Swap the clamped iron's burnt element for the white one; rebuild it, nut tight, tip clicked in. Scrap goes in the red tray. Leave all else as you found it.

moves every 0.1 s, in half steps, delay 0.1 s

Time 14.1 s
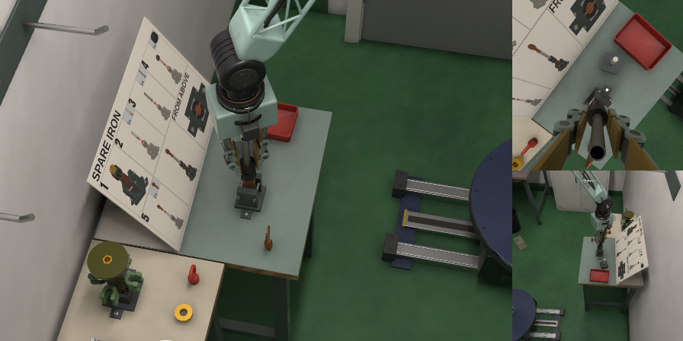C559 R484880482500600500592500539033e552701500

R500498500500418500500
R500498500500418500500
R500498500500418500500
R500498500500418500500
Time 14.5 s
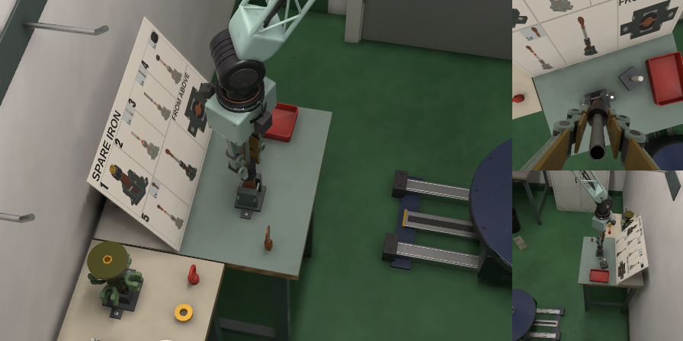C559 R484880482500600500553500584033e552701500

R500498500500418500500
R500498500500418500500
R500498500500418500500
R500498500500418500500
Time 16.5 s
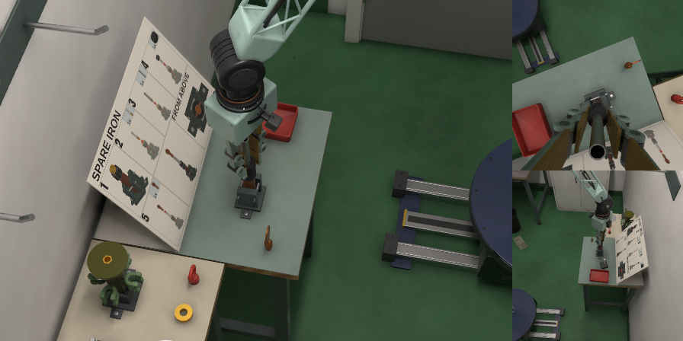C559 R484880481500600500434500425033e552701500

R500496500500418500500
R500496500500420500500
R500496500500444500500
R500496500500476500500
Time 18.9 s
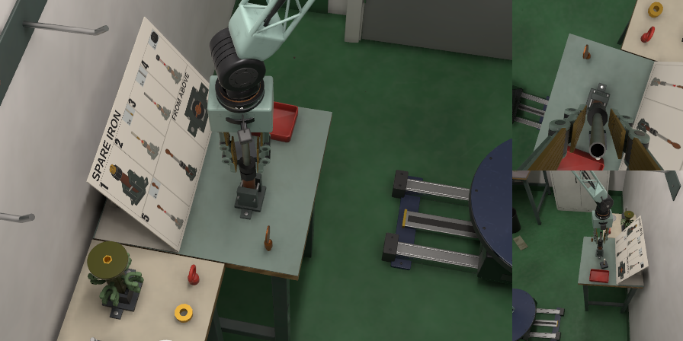C559 R484879482500600500401500512043e552700500

R500500500500582500500
R500500500500582500500
R500500500500584500500
R500500500500584500500
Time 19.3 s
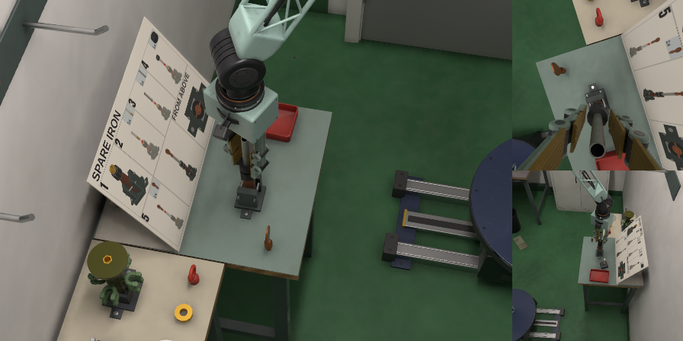C559 R484879482500600500426500567043e552700500

R500500500500582500500
R500500500500582500500
R500500500500582500500
R500500500500582500500
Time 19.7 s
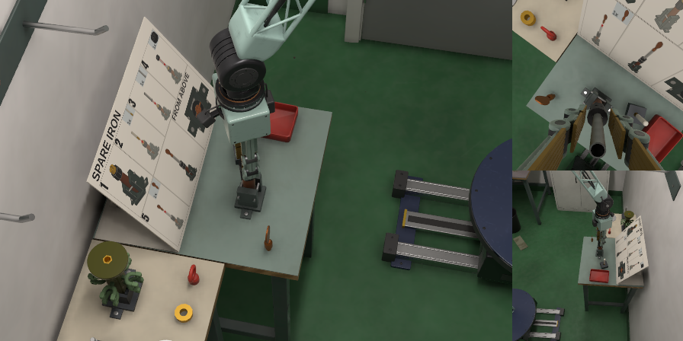C559 R484879482500600500479500598043e552700500

R500500500500584500500
R500500500500584500500
R500500500500582500500
R500500500500582500500
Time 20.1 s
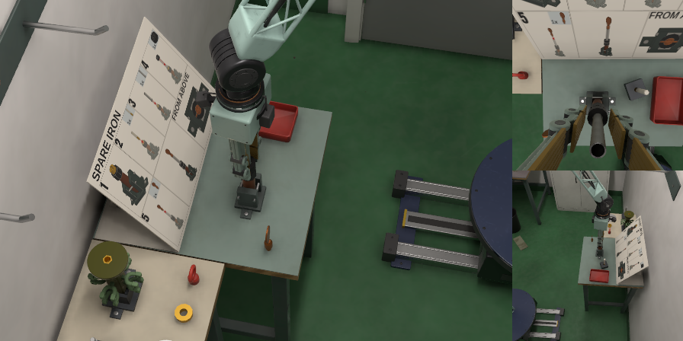C559 R484879482500600500540500592043e552700500

R500500500498582501500
R500500500498582501500
R500500500500584500500
R502502499500584500500
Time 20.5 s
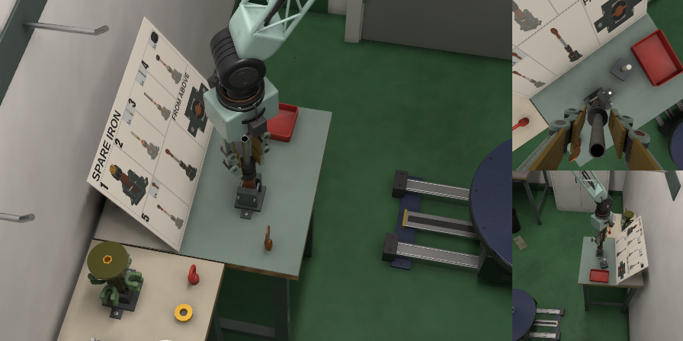C559 R484879482500600500586500551043e552700501

R502502499500582500500
R500500500500582500500
R498500501500582500500
R500500500500582500500
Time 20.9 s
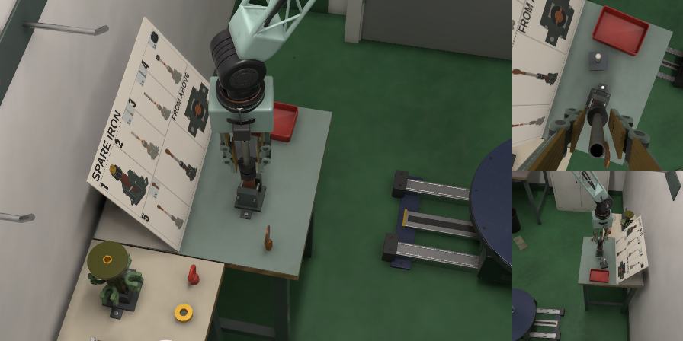C559 R484879481500600500600500499043e552700500

R500500500500562500500
R500500500500528500500
R500500500
hold
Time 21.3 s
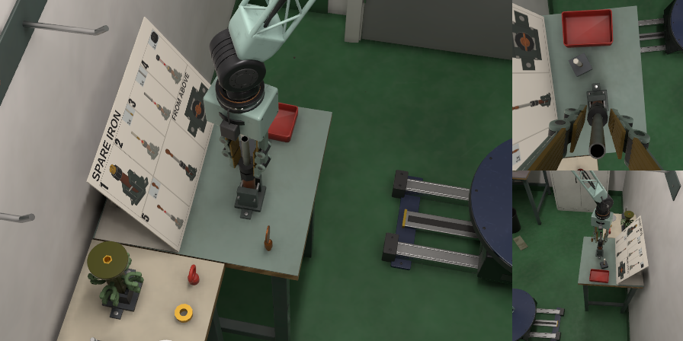C559 R484879481500600500590500457043e552700500

R500500500500500500481
R500500500
hold
hold
hold
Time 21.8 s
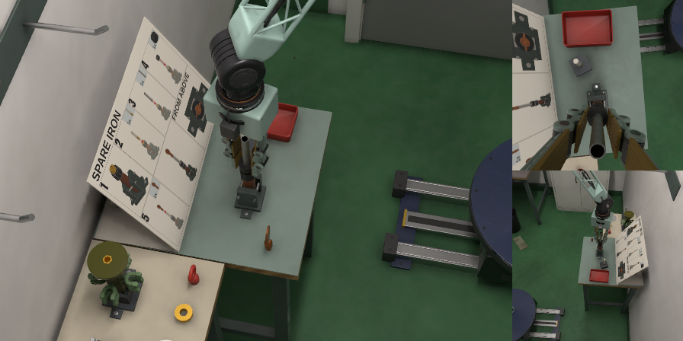C559 R484879482500600500590500457034e552700500

R500498500500478500500
R500498500500444500500
R500498500500422500500
R500498500500418500500
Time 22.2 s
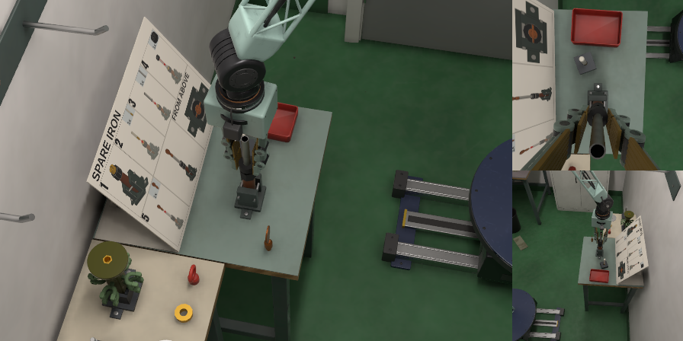C559 R484879482500600500597500475033e552700500

R500498500500418500500
R500498500500416500500
R500498500500416500500
R500498500500418500500
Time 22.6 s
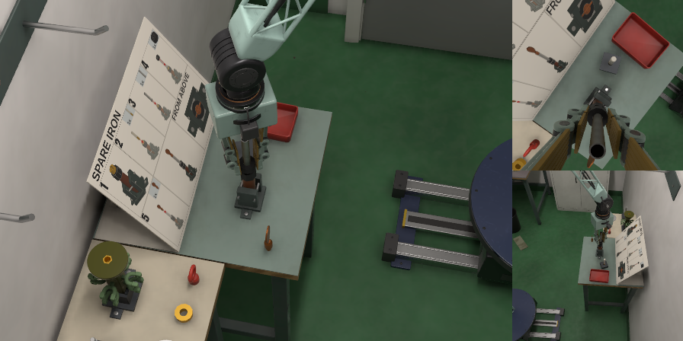C559 R484879482500600500593500536033e552700500

R500498500500418500500
R500498500500418500500
R500498500500416500500
R500498500500416500500
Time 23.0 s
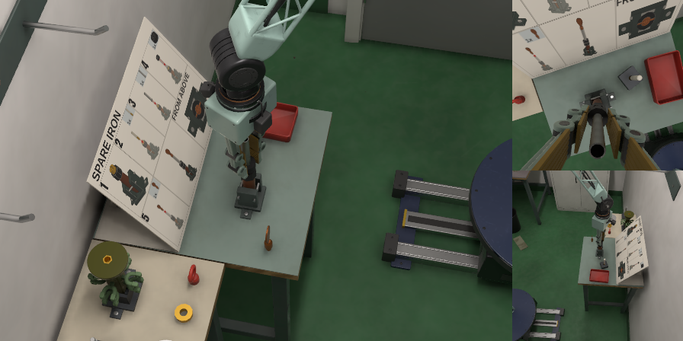C559 R484879482500600500561500579033e552700501

R500498500500418500500
R500498500500418500500
R500498500500416500500
R500498500500416500500
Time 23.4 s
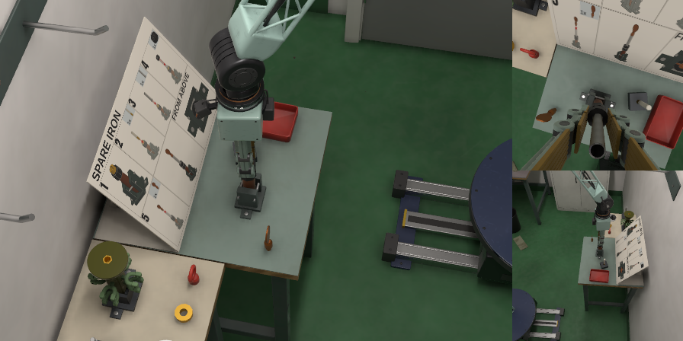C559 R484879482500600500496500600033e552700501

R500498500500418500500
R500498500500418500500
R500498500500418500500
R500498500500416500500
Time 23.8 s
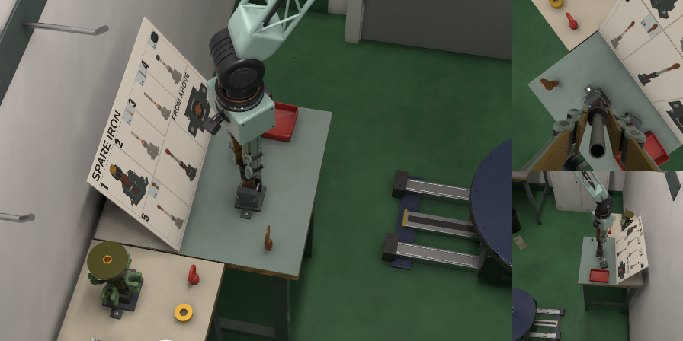C559 R484879482500600500438500579033e552700501

R500496500500416500500
R500496500500418500500
R500496500500418500500
R500496500500418500500
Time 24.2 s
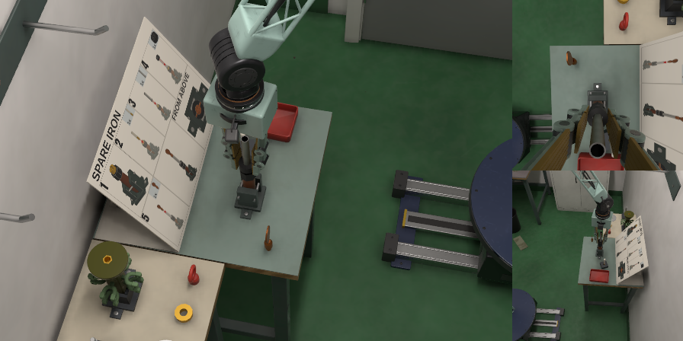C559 R484879481500600500404500528033e552700500

R500496500500416500500
R500496500500416500500
R500496500500418500500
R500496500500418500500
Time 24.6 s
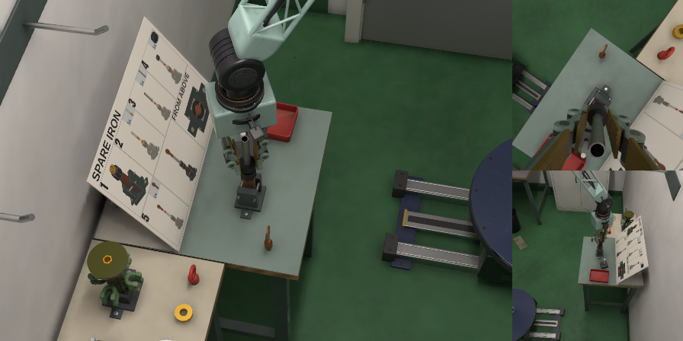C559 R484879481500600500406500466033e552700500

R500496500500416500500
R500496500500416500500
R500496500500418500500
R500496500500418500500
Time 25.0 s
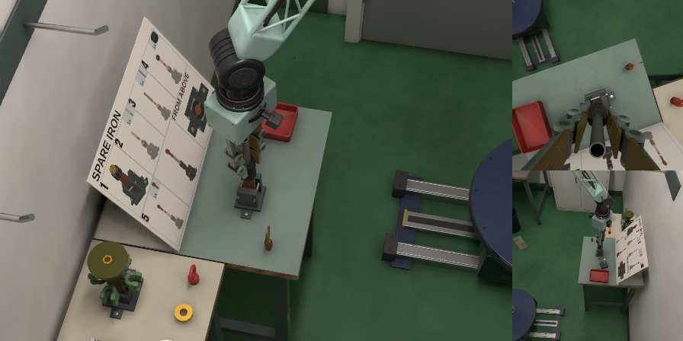C559 R484879481500600500443500418033e552700500

R500496500500416500500
R500496500500422500500
R500496500500452500500
R500496500500484500500
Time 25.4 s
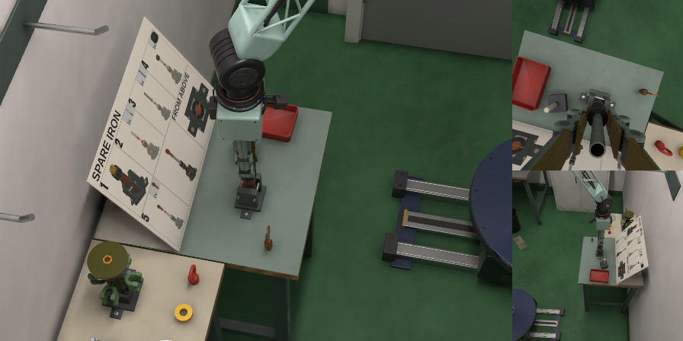C559 R484879482500600500501500400033e552700500

hold
hold
R500496500500500500510
R500496500500500500509
hold
